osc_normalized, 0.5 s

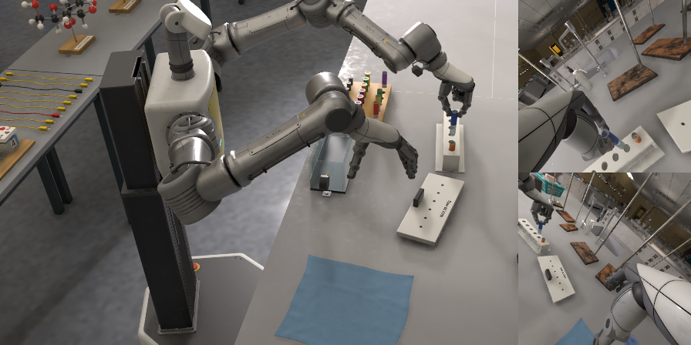R 521 -499 303, 0 0 -100, 100 0 0, 104, tips 9 -10 133, 25 112 135, 7 113 135, -11 113 131. L 792 -95 160, 0 0 -100, -95 30 0, 3, tips 16 -37 134, 17 -64 135, 7 -48 68, -11 -47 60. Base. Camera 331 -1611 1184, -5 79 -61, 100 -1 -9

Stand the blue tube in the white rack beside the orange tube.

[0.000, 0.000, 0.000, 0.000, 0.000, 0.000, -1.00, 0.000, 0.000, 0.000, 0.000, 0.000, 0.000, 0.000, 0.000, 0.000, 0.000, 0.000, 0.000, 0.003, -0.003, -0.126, 0.000, 0.000, 0.000, 1.00, 0.000, 0.000, 0.000, 0.000, 0.000, 0.000, 0.000, 0.000, 0.000, 0.000, 0.000, 0.000, 0.000, 0.000, 0.000]
